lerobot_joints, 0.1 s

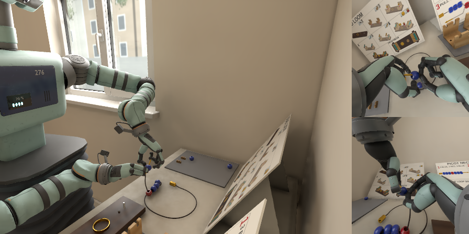R joints 24 15 -68 98 -46 -75 158, 429 61 896, 70 59 -41, 70 -46 54, 0, tips 15 32 91, 16 43 91, 6 38 52. L joints 64 50 -76 120 62 -84 120, 427 82 901, -12 -20 -97, -99 -1 12, 14, tips 14 -21 90, 15 -57 91, 5 -38 53. Torso joints 290. Base. Camera 658 -462 1242, -24 93 -27, 97 24 0
{"right_j1.pos": 24.0, "right_j2.pos": 14.5, "right_j3.pos": -68.2, "right_j4.pos": 98.1, "right_j5.pos": -45.9, "right_j6.pos": -75.0, "right_j7.pos": 157.5, "right_grip.pos": 0, "right_thumb_x.pos": 15.5, "right_thumb_y.pos": 31.7, "right_thumb_z.pos": 91.5, "right_index_x.pos": 15.9, "right_index_y.pos": 43.4, "right_index_z.pos": 91.5, "right_middle_x.pos": 5.7, "right_middle_y.pos": 38.0, "right_middle_z.pos": 52.1, "left_j1.pos": 63.9, "left_j2.pos": 50.3, "left_j3.pos": -76.2, "left_j4.pos": 120.0, "left_j5.pos": 61.8, "left_j6.pos": -83.9, "left_j7.pos": 119.6, "left_grip.pos": 17, "left_thumb_x.pos": 14.1, "left_thumb_y.pos": -21.0, "left_thumb_z.pos": 90.4, "left_index_x.pos": 14.8, "left_index_y.pos": -57.4, "left_index_z.pos": 91.0, "left_middle_x.pos": 5.2, "left_middle_y.pos": -37.8, "left_middle_z.pos": 53.1, "t1.pos": 290.3, "forward.pos": 0.0, "left.pos": 0.0, "turn_left.pos": 0.0}

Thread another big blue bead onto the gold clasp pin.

{"right_j1.pos": 24.0, "right_j2.pos": 14.5, "right_j3.pos": -68.2, "right_j4.pos": 98.1, "right_j5.pos": -45.9, "right_j6.pos": -75.0, "right_j7.pos": 157.5, "right_grip.pos": 0, "right_thumb_x.pos": 16.4, "right_thumb_y.pos": 39.2, "right_thumb_z.pos": 87.4, "right_index_x.pos": 17.9, "right_index_y.pos": 35.9, "right_index_z.pos": 86.5, "right_middle_x.pos": 5.6, "right_middle_y.pos": 38.0, "right_middle_z.pos": 52.0, "left_j1.pos": 68.2, "left_j2.pos": 47.1, "left_j3.pos": -78.9, "left_j4.pos": 118.8, "left_j5.pos": 66.7, "left_j6.pos": -92.6, "left_j7.pos": 119.9, "left_grip.pos": 18, "left_thumb_x.pos": 13.8, "left_thumb_y.pos": -20.9, "left_thumb_z.pos": 90.4, "left_index_x.pos": 14.8, "left_index_y.pos": -57.1, "left_index_z.pos": 91.0, "left_middle_x.pos": 5.2, "left_middle_y.pos": -37.3, "left_middle_z.pos": 53.5, "t1.pos": 290.4, "forward.pos": 0.0, "left.pos": 0.1, "turn_left.pos": 0.0}
